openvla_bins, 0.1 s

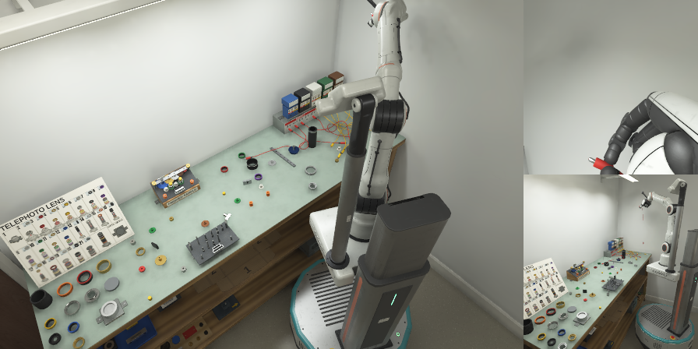R 488 -662 1468, -14 -1 99, 74 -66 10, 0, tips 25 51 155, 28 75 157, 9 64 89, -14 62 79, -31 59 72. Base. Camera 2110, -7 -69 -72

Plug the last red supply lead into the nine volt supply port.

141 131 143 127 130 135 0 128 128 128 128 128 128 128 128 128 128 128 128 128 128 128 128 128 128
